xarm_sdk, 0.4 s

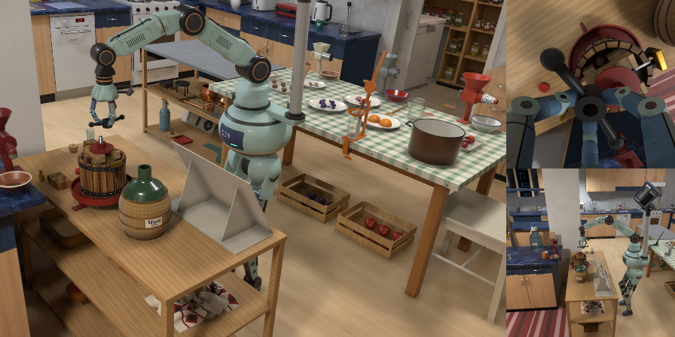R 624 -134 310, 0 0 -100, 88 47 0, 29, tips 0 -23 146, 20 12 146, -18 9 146. Base. Camera 1521 1442 1021, -66 -60 -44, -70 71 8
arm.set_servo_cartesian([623.6, -134.2, 310.3, -179.8, 0.1, 118.1])
arm.set_gripper_position(171)
arm.move_thumb(0.0, -23.5, 145.8)
arm.move_index(20.2, 11.7, 146.4)
arm.move_middle(-17.8, 9.2, 146.3)
base.move(0.0, 0.0, 0.0)

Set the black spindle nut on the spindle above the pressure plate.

arm.set_servo_cartesian([667.6, -109.0, 306.5, -180.3, -0.2, 117.6])
arm.set_gripper_position(84)
arm.move_thumb(1.0, -8.7, 139.0)
arm.move_index(1.5, -0.3, 136.4)
arm.move_middle(-2.4, -0.7, 138.1)
base.move(0.0, 0.3, 0.0)
